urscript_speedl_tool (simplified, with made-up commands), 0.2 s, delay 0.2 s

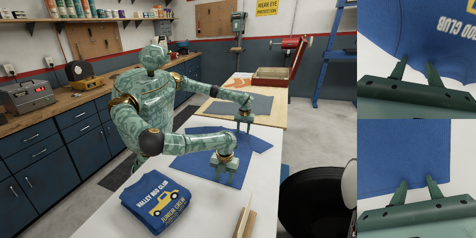R 151 617 594, 1 100 0, 88 0 -48, 46. L 358 617 979, 0 100 -1, -88 1 48, 46. Base. Camera 631, -4 45 89, 100 8 0

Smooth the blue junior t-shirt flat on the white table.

right: speedl(in_tool([0.000, 0.000, 0.000, 0.00, 0.00, 0.00]), a=5)
right: rq_move(149)
left: speedl(in_tool([0.005, 0.002, -0.001, -0.02, 0.00, 0.00]), a=5)
left: rq_move(155)
set_base([0.000, 0.000, 0.00])
